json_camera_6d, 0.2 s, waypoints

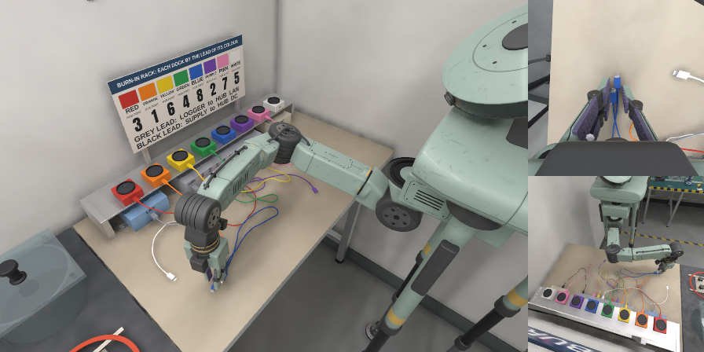R -126 252 741, 1 74 67, -94 -23 26, 19. Base. Camera 1582, -1 -74 -67
{"arm": {"position": [-0.126, 0.252, 0.741], "rotation": [-0.348, 0.629, -0.695, -0.937, -0.230, 0.262], "gripper": 0.019}, "base": [0.000, 0.000, 0.000]}

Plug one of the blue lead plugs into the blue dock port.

{"arm": {"position": [-0.129, 0.265, 0.742], "rotation": [-0.331, 0.634, -0.700, -0.944, -0.218, 0.249], "gripper": 0.019}, "base": [0.000, 0.000, 0.000]}
